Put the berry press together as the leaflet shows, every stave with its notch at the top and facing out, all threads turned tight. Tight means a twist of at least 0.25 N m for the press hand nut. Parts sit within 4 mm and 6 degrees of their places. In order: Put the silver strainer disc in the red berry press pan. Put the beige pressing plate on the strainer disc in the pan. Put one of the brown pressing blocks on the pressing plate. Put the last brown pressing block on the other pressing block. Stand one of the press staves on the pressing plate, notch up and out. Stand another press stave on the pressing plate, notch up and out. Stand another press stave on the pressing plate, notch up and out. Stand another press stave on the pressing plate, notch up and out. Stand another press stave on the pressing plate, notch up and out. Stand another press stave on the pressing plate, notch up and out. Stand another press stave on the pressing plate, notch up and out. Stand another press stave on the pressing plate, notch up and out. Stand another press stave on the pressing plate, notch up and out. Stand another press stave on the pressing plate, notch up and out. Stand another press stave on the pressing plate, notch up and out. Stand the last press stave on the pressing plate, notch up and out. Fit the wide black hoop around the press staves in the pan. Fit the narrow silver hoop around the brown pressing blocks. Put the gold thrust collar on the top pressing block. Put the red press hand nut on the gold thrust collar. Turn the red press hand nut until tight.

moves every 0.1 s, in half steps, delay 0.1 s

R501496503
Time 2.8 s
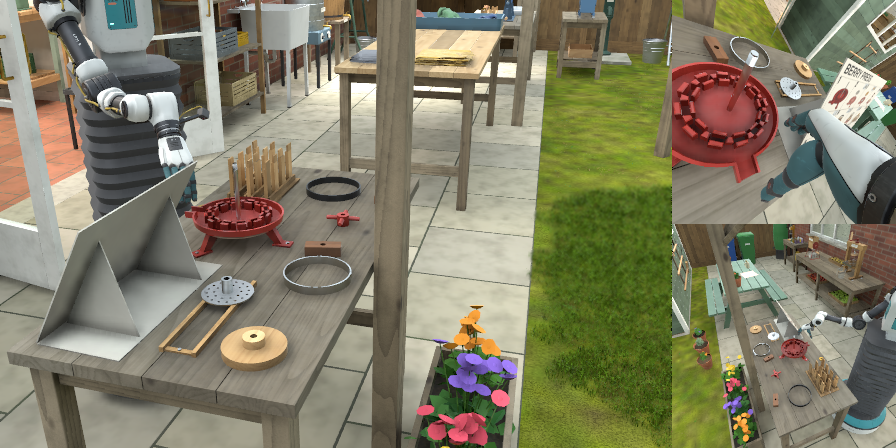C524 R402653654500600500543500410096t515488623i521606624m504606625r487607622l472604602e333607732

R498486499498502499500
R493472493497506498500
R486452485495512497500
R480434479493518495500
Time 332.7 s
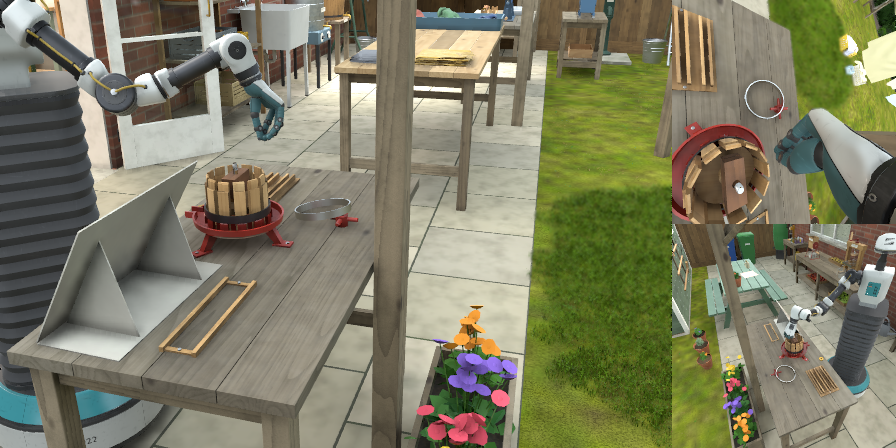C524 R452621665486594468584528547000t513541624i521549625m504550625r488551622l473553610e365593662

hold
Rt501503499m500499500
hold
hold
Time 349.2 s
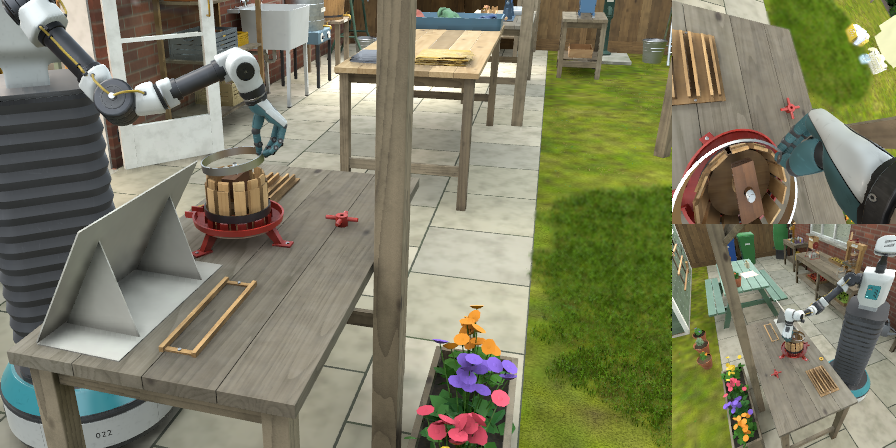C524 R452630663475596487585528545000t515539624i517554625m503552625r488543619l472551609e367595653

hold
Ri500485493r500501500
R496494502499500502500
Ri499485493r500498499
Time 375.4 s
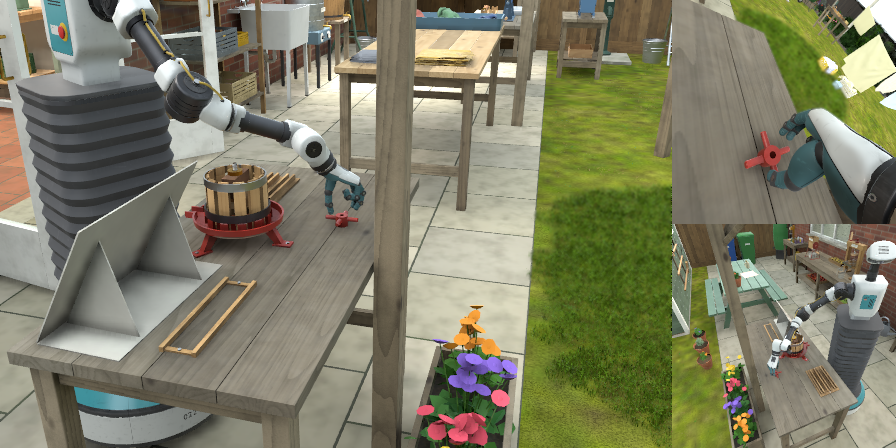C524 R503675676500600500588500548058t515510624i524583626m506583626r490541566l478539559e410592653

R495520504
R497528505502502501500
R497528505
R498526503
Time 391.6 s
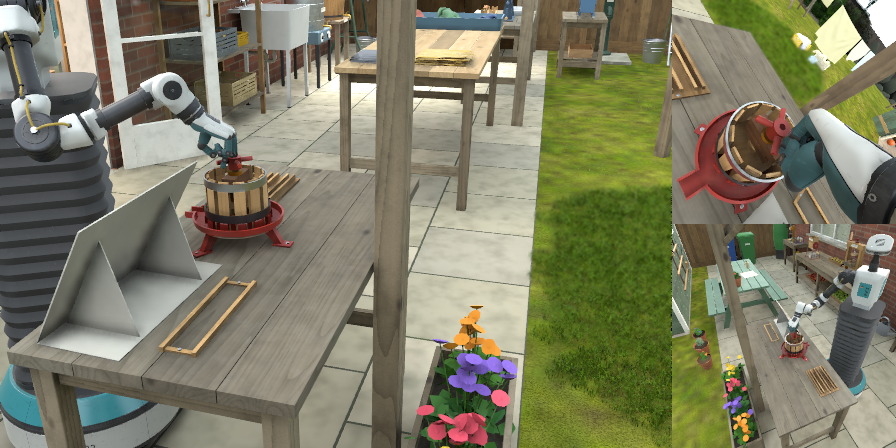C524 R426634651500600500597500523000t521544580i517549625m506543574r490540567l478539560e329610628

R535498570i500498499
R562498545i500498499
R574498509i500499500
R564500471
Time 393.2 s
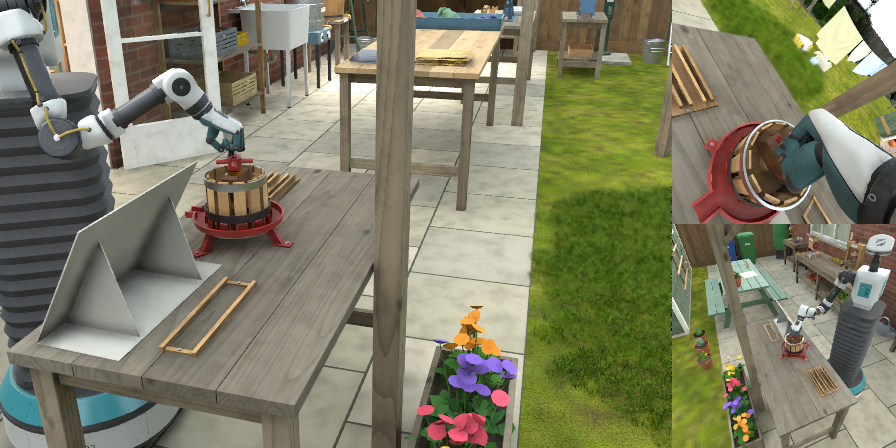C524 R433634661500600500597500523000t521544580i518546624m506543574r490540567l478539560e335615643

R554498450
R520498431
R483496425i499503501
R450496446i498504501
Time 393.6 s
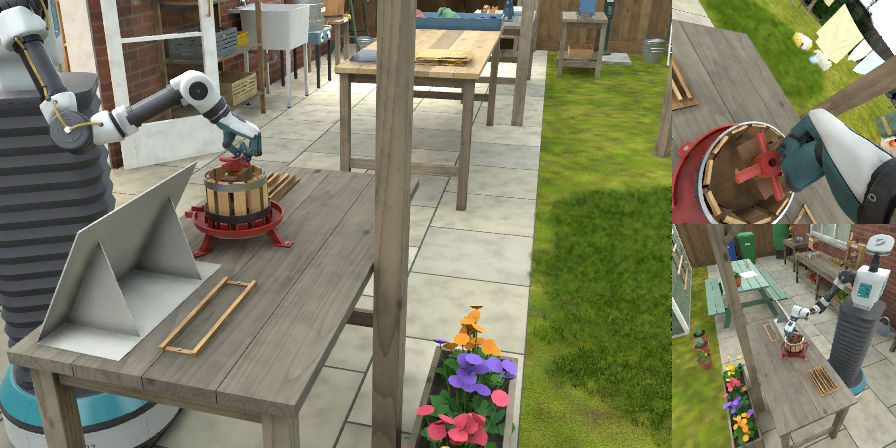C524 R441635648499600500597501523000t521544580i517549625m506543574r490540567l478539560e341609634

R428496477i498503501
R425496517i499503500
R442496550i500499499
R471498570i500497499
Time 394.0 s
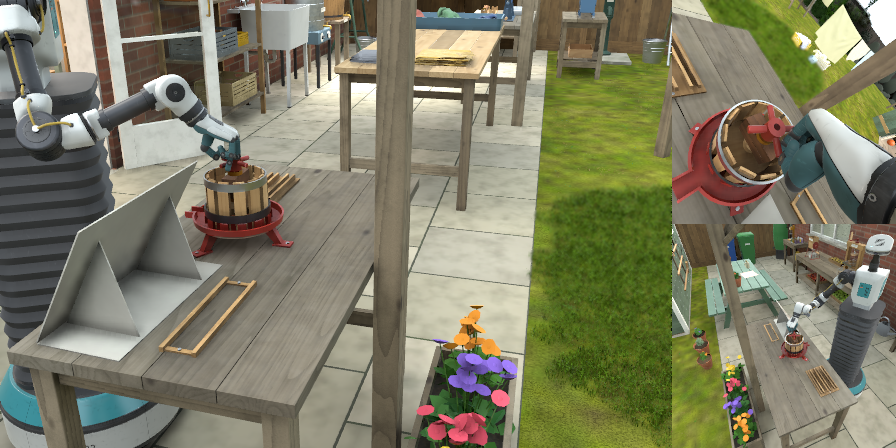C524 R427634649500600500597500523000t521544580i516554626m506543574r490540567l478539560e329609626

R510498577i500495499
R544498564i501491497
R569500538i501491497
R572500498
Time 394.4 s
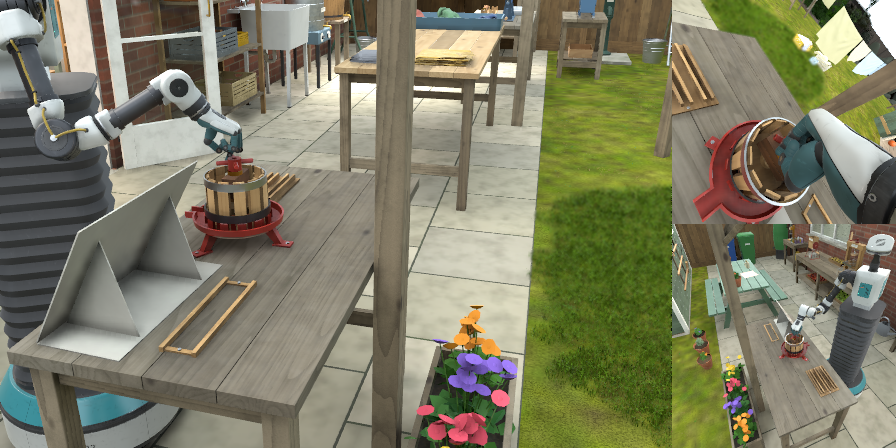C524 R431634660500600500597500523000t521544580i518544623m506543574r490540567l478539560e333615641

R562500460i500497499
R532498435
R495498426i500499499
R461496437i500500499
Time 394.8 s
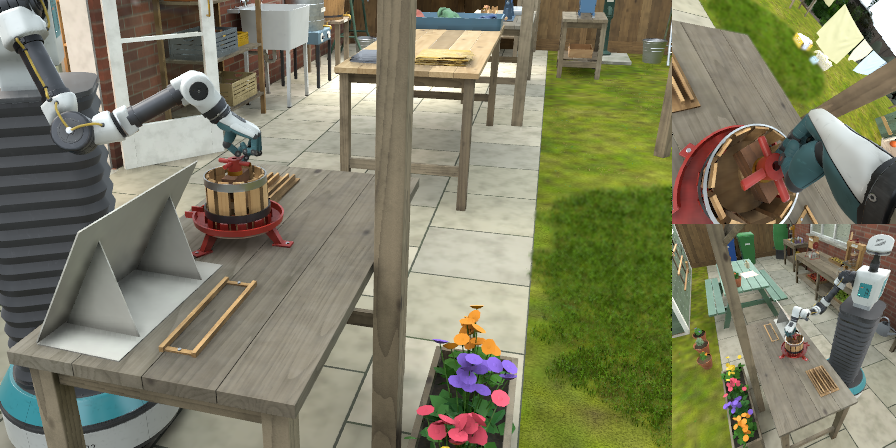C524 R442635650499600500597501523000t521544580i518541622m506543574r490540567l478539560e342609636

R431496462i500500499
R427496493i499500500
R443496516i500499500
R464496528i500499500
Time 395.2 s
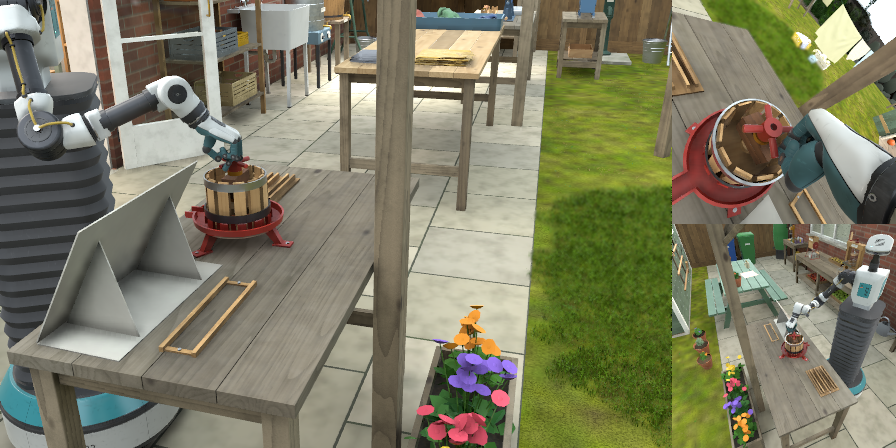C524 R430635645500600500597500523000t521544580i518544623m506543574r490540567l478539560e332607624

R479496531i501496498
R486498531
R491498530
R492498529
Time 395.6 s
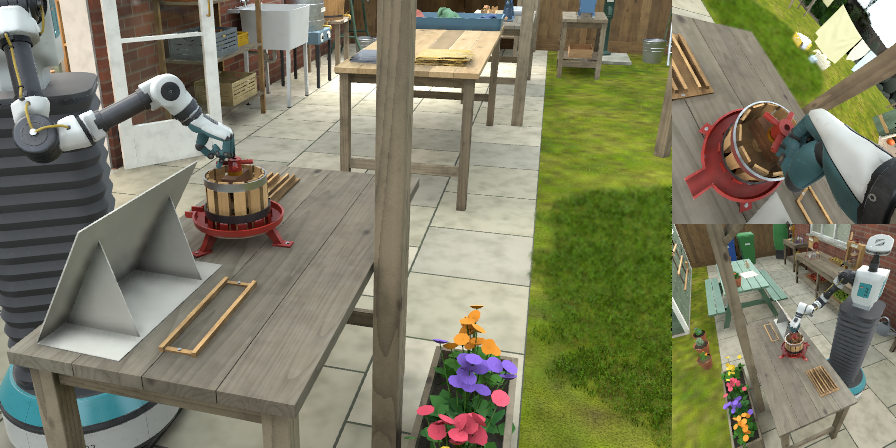C524 R426635650500600500597500523000t521544580i518545623m506543574r490540567l478539560e328609626

R495498528i501495498
R497498525
R498498521i501494498
Ri501493497
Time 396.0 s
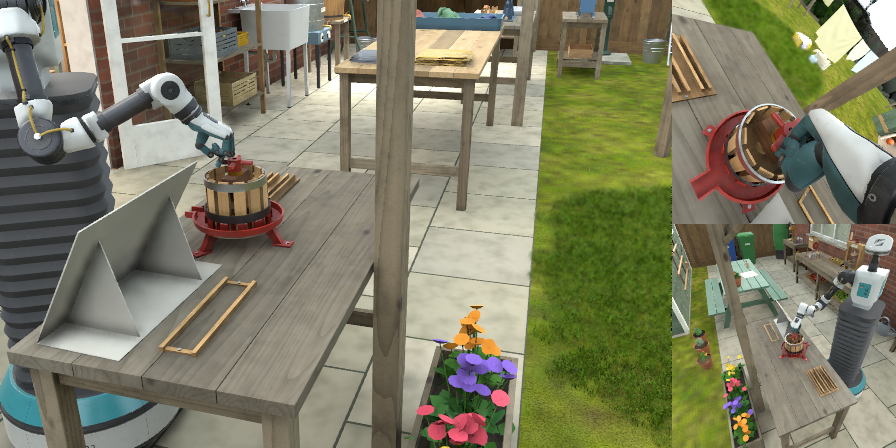C524 R426635652500600499597500522000t521544580i518544623m506543574r490540567l478539560e328612631

Ri501492496
hold
R497496508
R499494494
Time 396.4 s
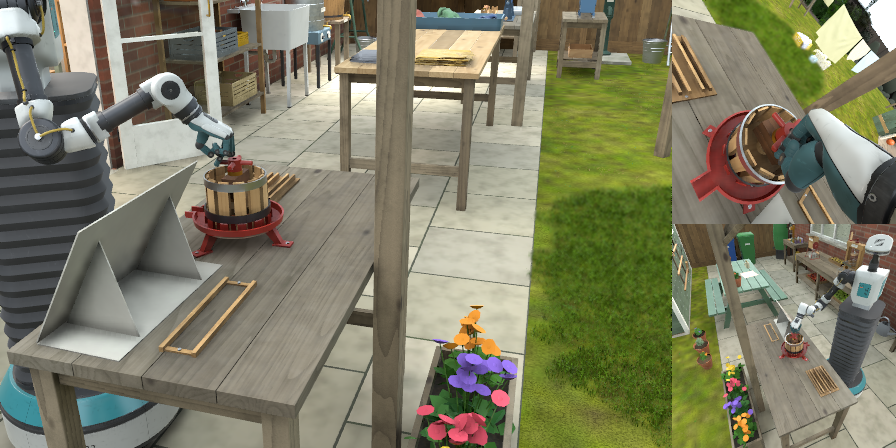C524 R426635652500600499597500523000t521544580i519540621m506543574r490540567l478539560e329612631

R500476486
R501446484
R493426500i498507504
R479428527i498510505
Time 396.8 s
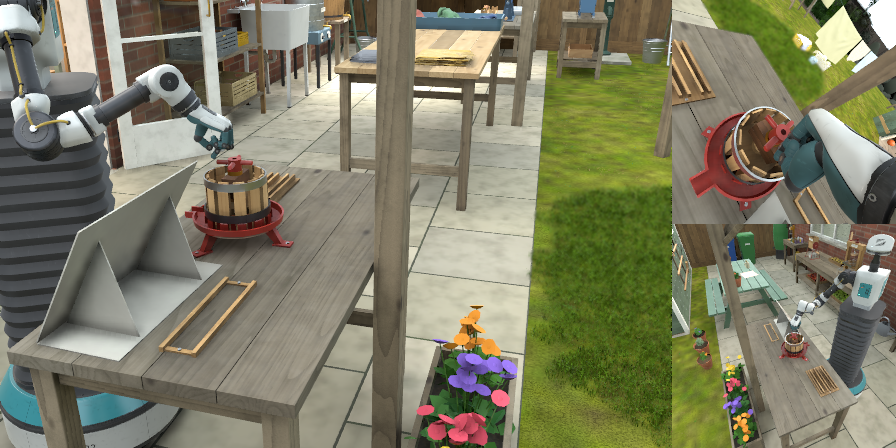C524 R425626651500600500597500523000t521544580i519538620m506543574r490540567l478539560e330606622

R464436548i498509504
R458444561
R455448566i500502501
R454448568
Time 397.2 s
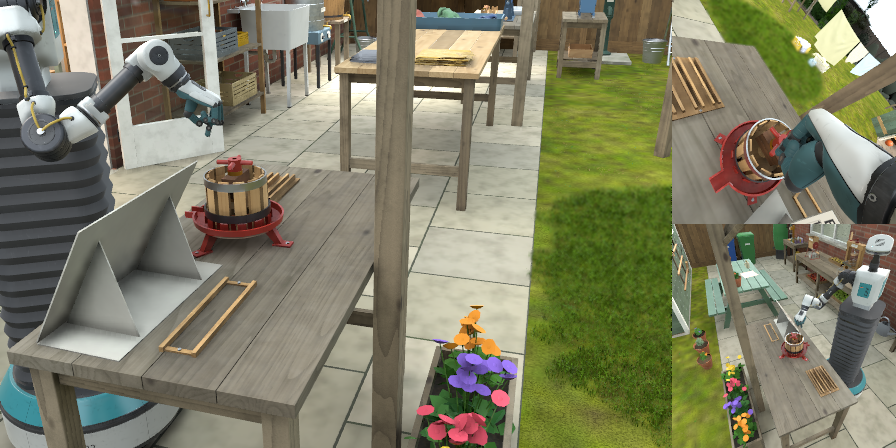C524 R417614661500600500597500523000t521544580i518546624m506543574r490540567l478539560e333612633

R458454561
R466462549
R477474533
R489488516
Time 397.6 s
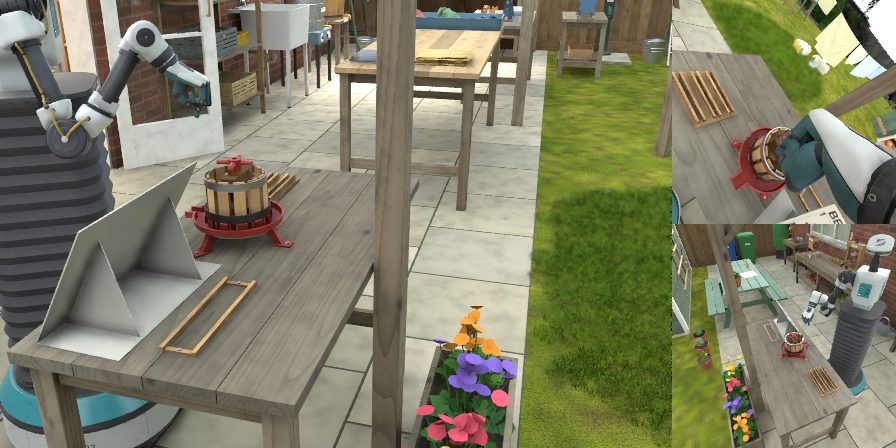C524 R409606671500600500597500523000t521544580i518548625m506543574r490540567l478539560e336618655

hold
hold
hold
hold
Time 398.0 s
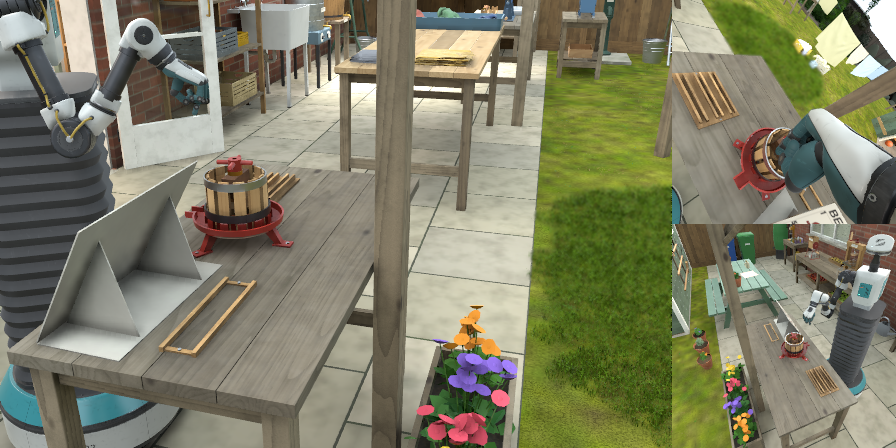C524 R409606672500600500597500523000t521544580i518548625m506543574r490540567l478539560e336618656

R499496504
R502496504
hold
hold
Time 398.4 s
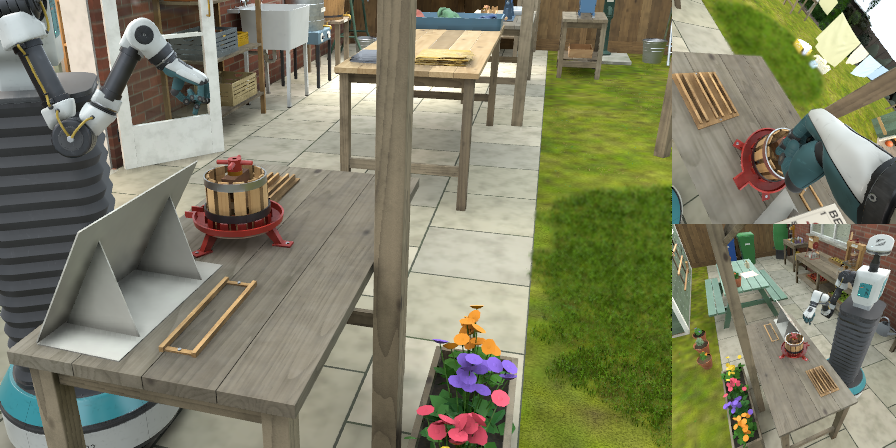C524 R409606672500600500597500523000t521544580i518548625m506543574r490540567l478539560e336618657

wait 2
Rt500501508i499509502m500500504
Rt498493527i499527504m499503520r500498513l501498505
Rt496470542i501546502m498523542r499507537l501500526
Rt494446534i503546498m498555545r497544554l497525546
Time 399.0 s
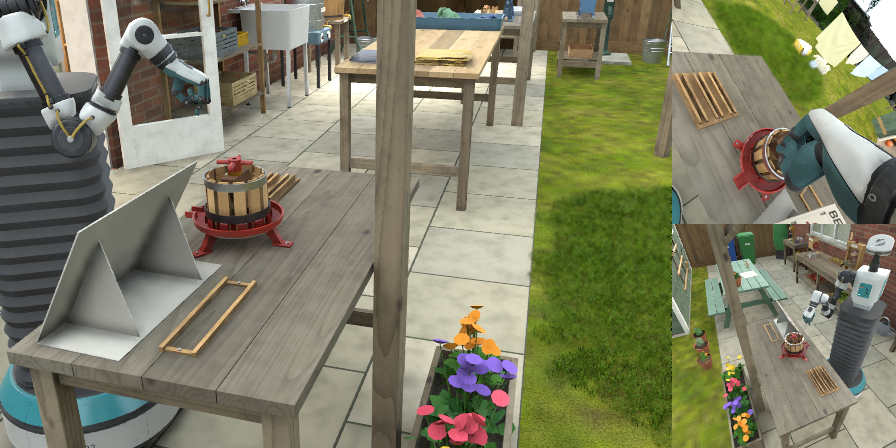C524 R409606672500600500597500523000t520542597i516564628m505544586r490538573l478538563e336618656

Rt496451517i504531496m499553530r498562543l493560539
Rt498470502i503517496m500538510r499554519l492561519
Rm500518500l498538499
Rt500496499m500509499r500514497l501512495
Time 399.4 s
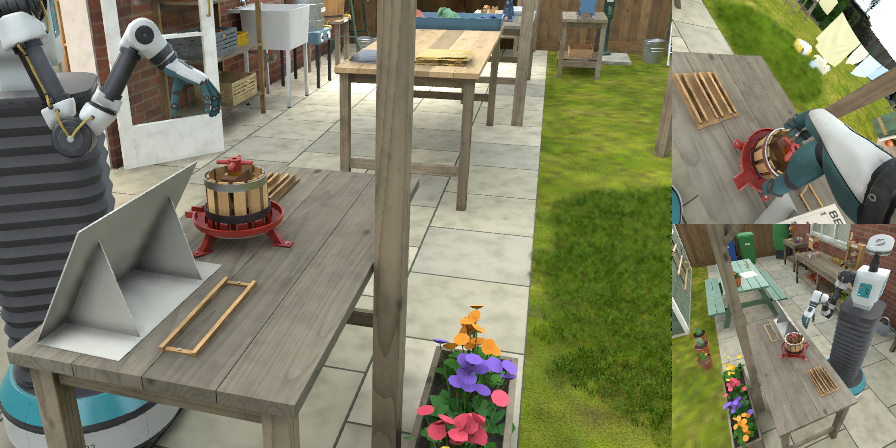C524 R410606672500600500597500523096t515490624i520604624m504599626r488597624l471594608e336618656

Rm500506500l501508496
hold
hold
hold
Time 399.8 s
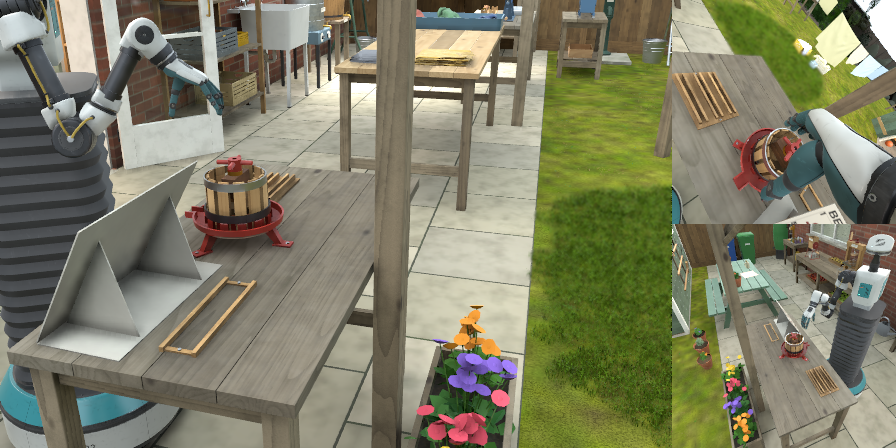C524 R410606672500600500597500523096t515488623i521606624m504607625r488607621l472603603e336618656

hold
hold
hold
hold
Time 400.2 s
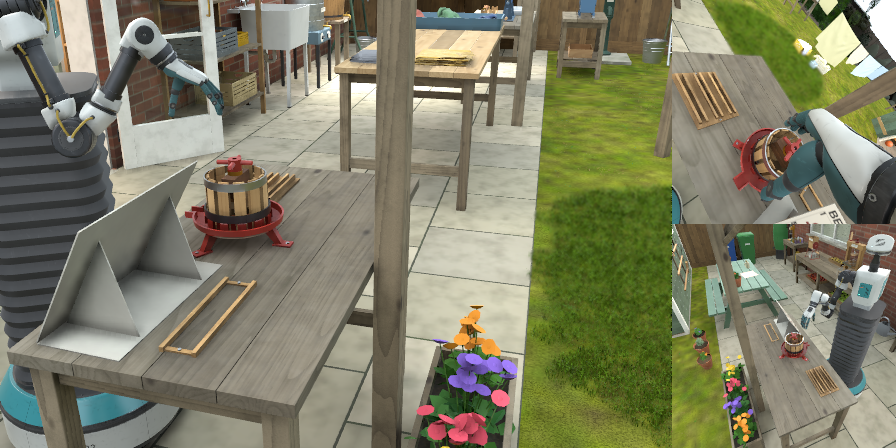C524 R410606672500600500597500523096t515488623i521606624m504607626r488607621l472604603e336618656

hold
hold
hold
hold
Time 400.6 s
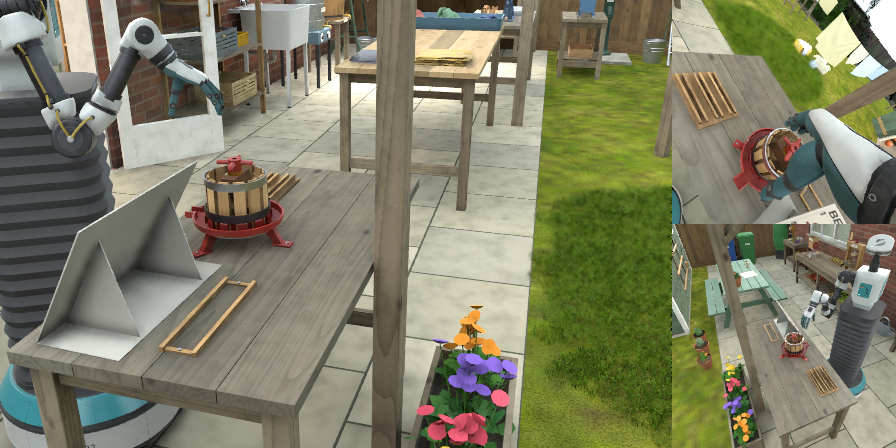C524 R410606672500600500597500523096t515488623i521606624m504607626r488607621l472604603e336618656

hold
hold
hold
hold
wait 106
done
